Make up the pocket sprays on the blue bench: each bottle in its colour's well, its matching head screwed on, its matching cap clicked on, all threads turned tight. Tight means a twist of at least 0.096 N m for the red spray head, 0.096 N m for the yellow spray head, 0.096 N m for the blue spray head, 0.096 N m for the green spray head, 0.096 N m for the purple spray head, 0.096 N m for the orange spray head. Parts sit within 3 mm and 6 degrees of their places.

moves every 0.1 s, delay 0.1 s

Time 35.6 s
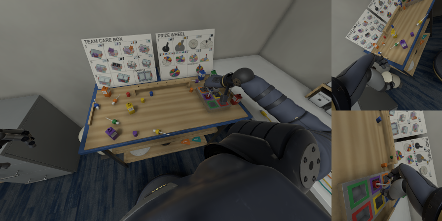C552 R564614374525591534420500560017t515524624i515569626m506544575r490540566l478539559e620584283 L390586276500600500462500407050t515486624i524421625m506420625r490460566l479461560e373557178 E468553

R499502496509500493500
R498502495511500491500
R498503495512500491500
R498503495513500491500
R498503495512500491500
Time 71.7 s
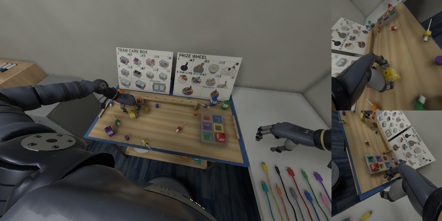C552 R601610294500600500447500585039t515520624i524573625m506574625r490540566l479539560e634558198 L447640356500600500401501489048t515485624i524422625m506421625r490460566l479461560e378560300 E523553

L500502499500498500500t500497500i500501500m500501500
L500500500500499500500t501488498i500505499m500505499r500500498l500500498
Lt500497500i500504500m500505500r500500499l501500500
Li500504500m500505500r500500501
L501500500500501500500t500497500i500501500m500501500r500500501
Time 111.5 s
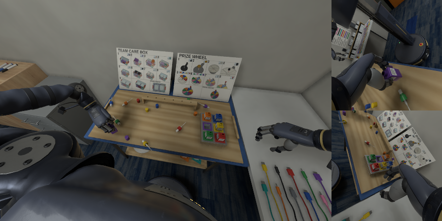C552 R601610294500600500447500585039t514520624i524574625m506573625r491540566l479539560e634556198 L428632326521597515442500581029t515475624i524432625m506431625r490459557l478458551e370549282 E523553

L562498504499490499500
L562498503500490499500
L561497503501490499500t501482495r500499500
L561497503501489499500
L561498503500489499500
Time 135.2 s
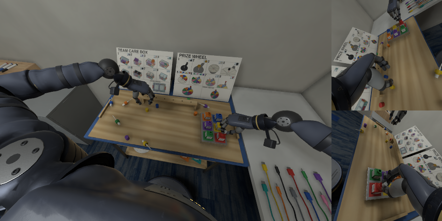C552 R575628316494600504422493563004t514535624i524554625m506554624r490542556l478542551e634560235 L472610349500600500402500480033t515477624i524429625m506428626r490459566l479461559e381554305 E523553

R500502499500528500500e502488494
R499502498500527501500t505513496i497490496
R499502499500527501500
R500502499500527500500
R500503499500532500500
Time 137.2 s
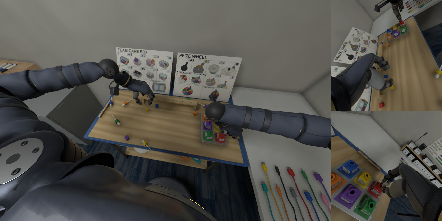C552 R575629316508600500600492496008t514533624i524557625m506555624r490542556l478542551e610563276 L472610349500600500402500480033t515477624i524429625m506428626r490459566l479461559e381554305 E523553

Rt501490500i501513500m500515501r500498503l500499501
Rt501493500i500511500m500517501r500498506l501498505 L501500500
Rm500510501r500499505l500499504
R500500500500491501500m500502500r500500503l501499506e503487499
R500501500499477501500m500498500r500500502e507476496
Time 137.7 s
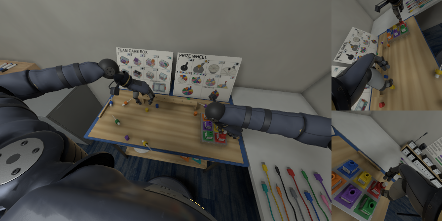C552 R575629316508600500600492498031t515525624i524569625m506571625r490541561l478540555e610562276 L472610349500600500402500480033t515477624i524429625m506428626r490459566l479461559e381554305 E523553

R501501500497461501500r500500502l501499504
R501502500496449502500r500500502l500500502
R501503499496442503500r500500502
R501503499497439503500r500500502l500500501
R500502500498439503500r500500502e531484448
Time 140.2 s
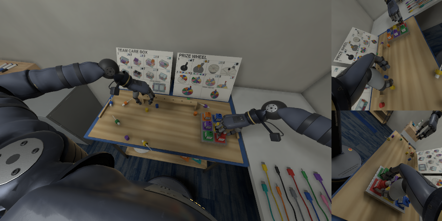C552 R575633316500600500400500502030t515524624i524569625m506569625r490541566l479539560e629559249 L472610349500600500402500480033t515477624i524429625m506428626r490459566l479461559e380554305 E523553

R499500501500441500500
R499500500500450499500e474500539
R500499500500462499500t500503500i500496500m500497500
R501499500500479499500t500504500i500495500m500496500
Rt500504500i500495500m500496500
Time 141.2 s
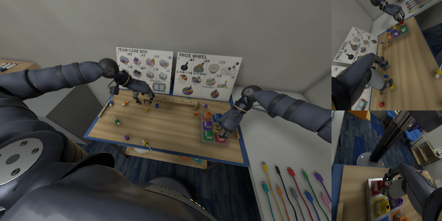C552 R575633316500600500426500432019t515529624i524563625m506563625r490541565l479539559e618561268 L472609349500600500402500480033t515477624i524429625m506428626r490459566l479461559e381554305 E523553

R501501499500555500500i499490497r500500497l501500497e527496458
R501500499500560500500t504521493i498488496m499490496r500500497l501500497 L501500499
R500500499501559500500t505523492i498487496m500489496e523491454
R499500500501551500500r500500497l500500498
R499500500501541501500m500490496l500500498e510484476
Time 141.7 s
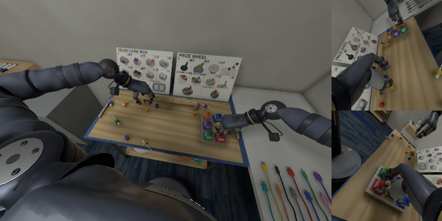C552 R575633316501600499403501524017t514531624i524563625m506562624r491540561l480539555e629559249 L472610349500600500402500480033t515477624i524429625m506428626r490459566l479461559e381554305 E523553

R500500500501536500500t504521492i497489496m500491496r500501497l500500498
R501500500501533500500t504520493i497490497m500492497l500501498e502476493
R500500500500528500500t504518494i498490497m500493497r499501498
R499500499500524500500t504517494e498479503
R499501499500523500500t504517495r499501499l500501499
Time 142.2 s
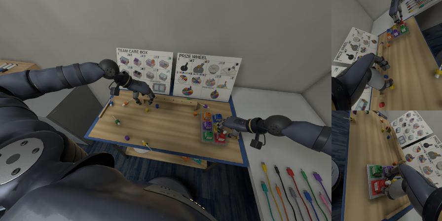C552 R575634316501600500433501575017t515531624i524563625m506562624r490541557l479540552e632549242 L472610349500600500402500480033t515477624i524429625m506428626r490459566l479461559e381554305 E523553

R499500500500523501500t503516495i498490497m500494498
R500501500500526500500i498491497r500501499l500501499
R500501499500533500500r500501499
R501501500500538500500e499525501
R501501501500543500500t504516495
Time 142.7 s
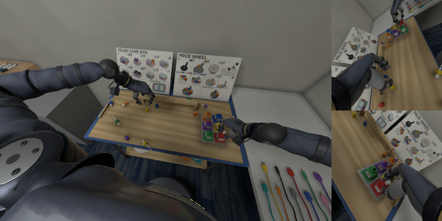C552 R575634316500600500477500597017t515530624i524563625m506562624r490542556l478541551e633553239 L472610349500600500402500480033t515477624i524429625m506428626r490459566l479461559e381554305 E523553

R501501501500551499500
R500501501500558499500e482523541
R500501501499561499500
R500501500499562499500e470520551
R500501499499562499500
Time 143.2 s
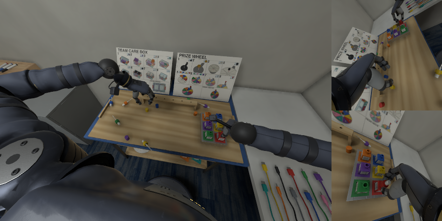C552 R575633316499600500568501573017t515530624i524563625m506562624r490543556l478542551e627564253 L472610349500600500402500480033t515477624i524429625m506428626r490459566l479461559e381554305 E523553

R500501499499558499500e469509541
R499501499498548500500e474492535
R500500499499535499500t502510497i499494498m500496498e481484526
R499500500499518499500t500502500i500498500m500499500e489487515
R500500500t500499500i500501500m500501500
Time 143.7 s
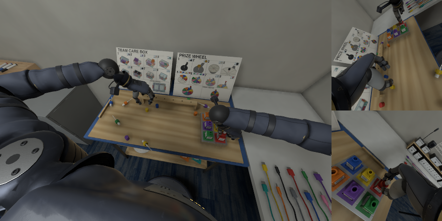C552 R575634316500600501600500498018t515530624i524563625m506563624r490543556l478542551e613566272 L472610349500600500402500480033t515477624i524429625m506428626r490459566l479461559e381554305 E523553

Rt500498500i500502500m500502500
Rt501497500i500504500m500504500
Rt501497500
Ri500503500m500503500
R500499499m500502500r500500503l500500502
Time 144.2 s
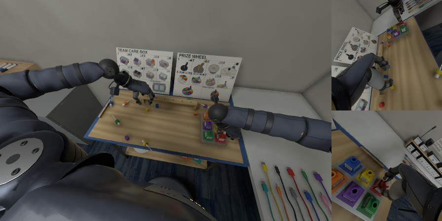C552 R575634316500600500600500496026t515526624i524567625m506567625r490543556l478542551e612564274 L472610349500600500402500480033t515477624i524429625m506428626r490459566l479461559e381554305 E523553

R500499499500496500500t500499500r500499504l500499503
R500500499500484500500r500498507l501498506e507490495
R501500500500470501500m500501500
R501500500500455501500r500500504l500500503
R500500500500444500500m500501501r500500502l500500502e526478470
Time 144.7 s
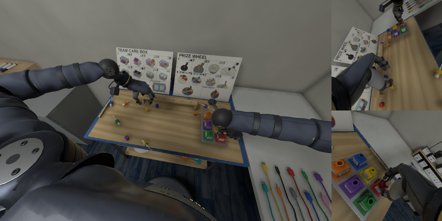C552 R575634316500600500596500527029t515525624i524569625m506569625r490541563l479539557e615561271 L472610349500600500402500480033t515477624i524429625m506428626r490459566l479461559e381554305 E523553

R500499499500440500500r500500502l500500502
R500499499500439500500e528479455
R500500499500439500500r500500502
R500499499500440501500e519480457
R500499500500443501500e509471474
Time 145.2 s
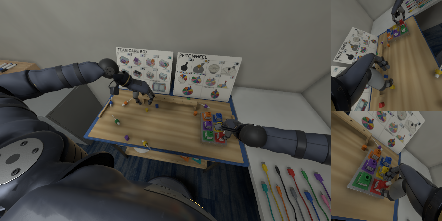C552 R575634316501600499520501598029t515525624i524569625m506570626r490541566l478540559e628550252 L472609349500600500402500480033t515477624i524429625m506428626r490459566l479461559e381554305 E523553

R499499500501447501500
R500499501501462501500
R501499502501478502500
R501499501500487501500e489478513 L500500500
R501500500499489500500e492488510
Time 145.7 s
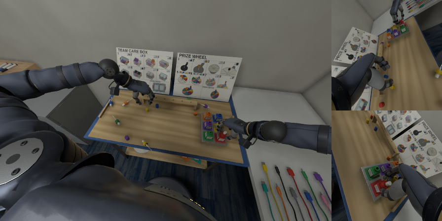C552 R575634316500600500451500587029t515525624i524569625m506570626r490541566l478540559e628535248 L472610349500600500402500480033t515477624i524429625m506428626r490459566l479461559e381554305 E523553

R501500500499489500500e496495505
R501500501500489500500e499501502
R501500501501488500500
R499500500500488500500
R499499500500488500500
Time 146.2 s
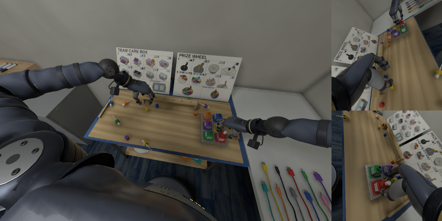C552 R575634316500600500434500575029t515525624i524569625m506570626r490541566l478540559e626533250 L472610349500600500402500480033t515477624i524429625m506428626r490459566l479461559e381554305 E523553

R499500499500488500500
R500500500500483500500e509533489
R500500500500473500500e508544490
R502500499500466501500
R501500499500460501500
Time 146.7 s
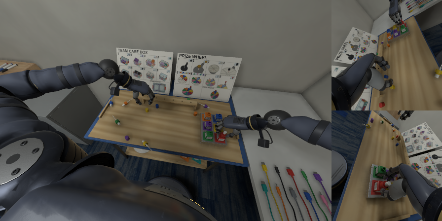C552 R575634316501600500412501548029t515525624i524569625m506570626r490541566l478540559e631550245 L472610349500600500402500480033t515477624i524429625m506428626r490459566l479461559e381554305 E523553

R499500501500451500500
R499500501500443500500e480512541
R499500501500440500500
R500500501500442500500e472502544
R500500500500452499500
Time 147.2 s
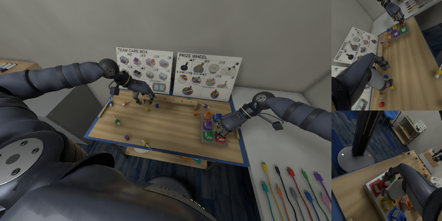C552 R575633316499600500410499456029t515525624i524569625m506570626r490541566l478540559e624559259 L472610349500600500402500480033t515477624i524429625m506428626r490459566l479461559e381554305 E523553

R501499500500466499500t500504501i500495500m500494500
R501500499500482499500
Rt500504500i500495500m500494500
R500501500500500499500t500504499i499498500m500498499
R500501501500505499500t501513496i499494498m500494497r500500498l501500499
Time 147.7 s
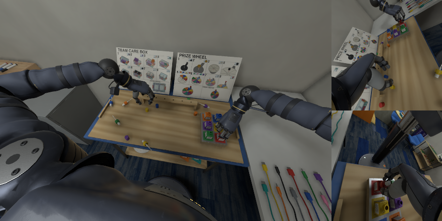C552 R575633316499600500436500423021t515528625i524564626m506564626r490541566l478540559e616559270 L472610349500600500402500480033t515477624i524429625m506428626r490459566l479461559e381554305 E523553

R500501500500516500500t502522493i498490497m499491496r500500497l501500497e507498492
R500500500500530500500t502522492i498489496m499490496
R501500499500546500500m499490496r500500497
R501501499500556500500t502520493r500500497l500500498e528498456
R501500499500560500500t502519494l500500498
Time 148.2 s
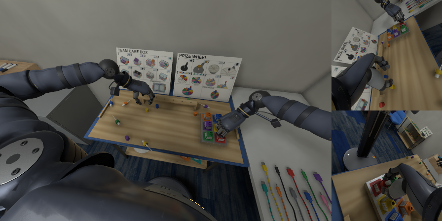C552 R575634316500600500406500466017t515531624i523563625m506563625r490541563l479540556e622560262 L472610349500600500402500480033t515477624i524429625m506428626r490459566l479461559e381554305 E523553

R500500499500558500500r500500497l500501498e521486459
R500500500501550500500t502519494m500491497l500501498
R500500500501543500500t502518494i499490497m500492497r500501497l500501498
R499500500501538500500l500501498e504474488
R500500499501531500500t502517495i499491498r500501498l500501498e499469499
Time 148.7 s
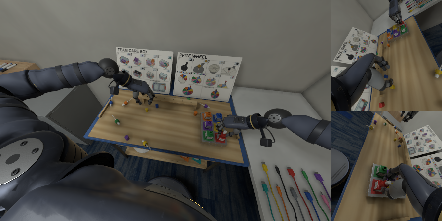C552 R575634316501600499416501555017t515530624i524563625m506562625r490541558l478541553e632552244 L472609349500600500402500480033t515477624i524429625m506428626r490459566l479461559e381554305 E523553

R500500499500525500500r500501498
R499500499500521501500t502516495m500493497e498490501
R499500500500520501500t502515495i498492497r499501499e504510491
R500501500500521500500t502514496i499493498m500494498
R501501500500524499500
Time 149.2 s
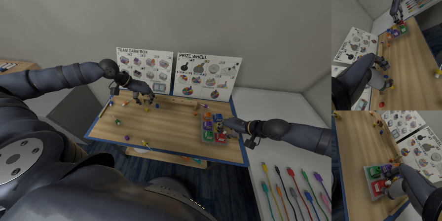C552 R575634316500600500447500585017t515530624i524563625m506562625r490542556l478542551e632545242 L472610349500600500402500480033t515477624i524429625m506428626r490459566l479461559e381554305 E523553

R500501500500531499500t502515496
R500501500500537500500
R501500500500542500500t502514496
R500501501500549500500
R500501501500557500500e483522539
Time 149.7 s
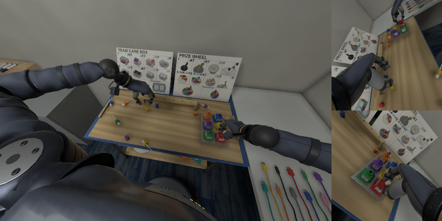C552 R575634316500600500508500600018t515530624i524563625m506562625r489542556l478542551e633558240 L472610349500600500402500480033t515477624i524429625m506428626r490459566l479461559e381554305 E523553

R500500500500561500500
R500501500499562499500t502513497m500495498e471522550
R499501500498562499500t502512497e467521548
R499501500498559499500i498494498e467504546
R499501499499549499500e473488538
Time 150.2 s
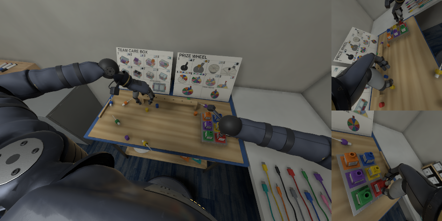C552 R575634316499600501592501538018t514530624i524563625m506562625r489542556l478542551e621570262 L472610349500600500402500480033t515477624i524429625m506428626r490459566l479461559e381554305 E523553

R500500499499536499500t502508498i499496499m500497499e480482528
R499500500498519499500t501502500i500499500m500499500e489486516
Rt500499500i501501500m500501500
R500500500t500498500i501502500m500502500e498495503
Rt500497500i500503500m500503500
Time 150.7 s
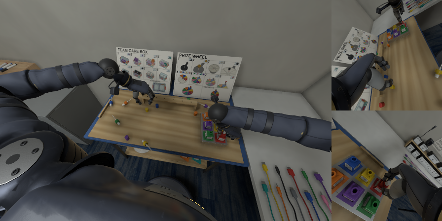C552 R575634316500600500600500496021t514528625i524564625m506564625r489542556l478542551e612564274 L472610349500600500402500480033t515477624i524429625m506428626r490459566l479461559e381554305 E523553

Rt500496500i500505500m500505500
Rr500498503l500500503
Ri500502500r500498506l501498505
R500499499500497500500t501500500l500499503
R501499499500485500500t501500500i499500500r500500502l501498505
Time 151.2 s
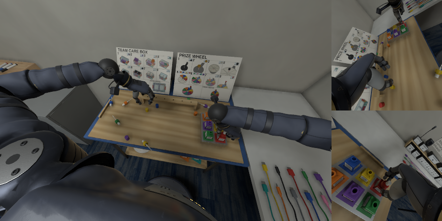C552 R575634316500600499600500497030t514524624i524569625m506569625r490540561l478540555e612563274 L472610349500600500402500480033t515477624i524429625m506428626r490459566l479461559e381554305 E523553

R501500500500471500500r500500502
R501500500500456501500e520481480
R500500499500445501500r500500502l500500502
R500499499501440501500r500500502e530478460
R500499499501439500500r500500502
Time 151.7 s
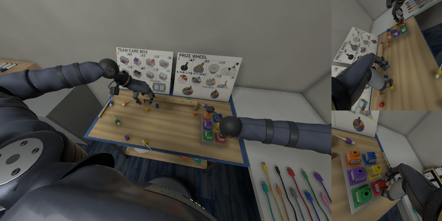C552 R575634316500600499578501563030t515524624i523569625m506569625r490540564l478539559e620557266 L472610349500600500402500480033t515477624i524429625m506428626r490459566l479461559e381554305 E523553

R500499499500439500500r500500502e525479454
R500500499500440501500
R500499500500443501500e510473472
R500499500500447501500
R500498501501461501500
